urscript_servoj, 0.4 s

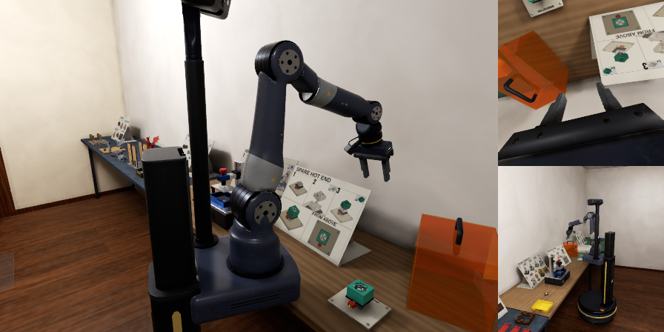R joints -9 15 93 1 52 -14, 506 71 349, 33 6 -94, -37 93 -7, 60. Torso joints 580. Base. Camera -170 -699 649, 28 92 -27, 95 -30 -1
servoj([-0.1506, 0.2685, 1.6201, 0.0140, 0.9157, -0.2452])
rq_move(115)
set_torso([0.580])
set_base([0.000, 0.000, 0.0000])

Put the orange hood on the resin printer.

servoj([0.0140, 0.4140, 1.4756, -0.0567, 0.9157, -0.5493])
